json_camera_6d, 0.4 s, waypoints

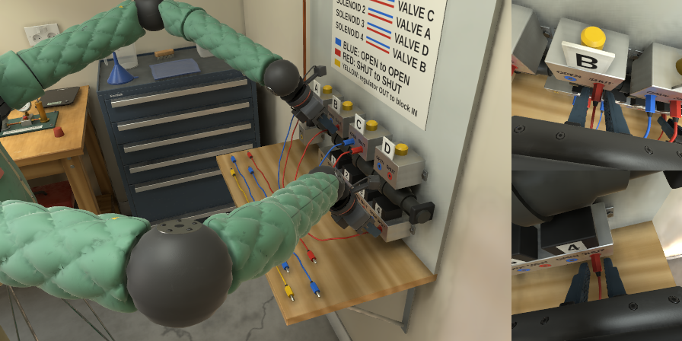R 284 140 1020, 65 52 55, 29 50 -81, 23. L 202 -121 1136, 67 51 55, 29 50 -82, 23. Base. Camera 757, -7 -84 -54
{"right": {"position": [0.284, 0.140, 1.020], "rotation": [0.699, -0.693, -0.178, 0.292, 0.503, -0.813], "gripper": 0.023}, "left": {"position": [0.202, -0.121, 1.136], "rotation": [0.688, -0.701, -0.187, 0.287, 0.500, -0.817], "gripper": 0.023}, "base": [0.000, 0.000, 0.000]}

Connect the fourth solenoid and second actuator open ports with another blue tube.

{"right": {"position": [0.195, 0.089, 0.961], "rotation": [0.728, -0.598, -0.337, 0.051, 0.537, -0.842], "gripper": 0.023}, "left": {"position": [0.144, -0.135, 1.117], "rotation": [0.610, -0.791, -0.042, 0.511, 0.434, -0.742], "gripper": 0.023}, "base": [0.000, 0.000, 0.000]}
